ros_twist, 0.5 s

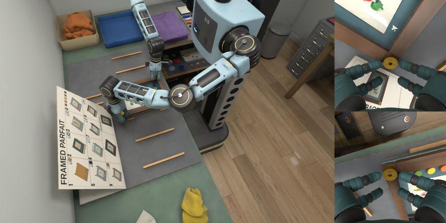R 329 -94 832, 9 -2 -100, 25 97 0, 29, tips 19 -23 109, 19 23 109, -19 22 109, -19 -22 109. L 581 104 832, 7 5 -100, -53 85 0, 30, tips 19 23 109, 19 -23 109, -19 -22 109, -19 22 109. Base. Camera 510 644 1636, -18 -51 -84, -94 34 -1

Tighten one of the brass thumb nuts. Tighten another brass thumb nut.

right_twist: {linear: {x: 0.001, y: -0.002, z: 0.001}, angular: {x: -0.01, y: -0.01, z: -0.05}}
right_gripper: {position: 0.018}
right_thumb: {thumb_x: 0.000, thumb_y: 0.011, thumb_z: -0.001}
right_index: {index_x: 0.000, index_y: -0.010, index_z: 0.000}
right_middle: {middle_x: 0.000, middle_y: -0.013, middle_z: 0.000}
right_ring: {ring_x: 0.000, ring_y: 0.013, ring_z: 0.001}
left_twist: {linear: {x: 0.002, y: -0.001, z: -0.001}, angular: {x: 0.01, y: -0.01, z: -0.06}}
left_gripper: {position: 0.018}
left_thumb: {thumb_x: 0.000, thumb_y: -0.011, thumb_z: 0.001}
left_index: {index_x: 0.000, index_y: 0.014, index_z: 0.000}
left_middle: {middle_x: 0.000, middle_y: 0.013, middle_z: 0.000}
left_ring: {ring_x: 0.000, ring_y: -0.012, ring_z: 0.000}
cmd_vel: {linear: {x: 0.000, y: 0.000}, angular: {z: 0.000}}
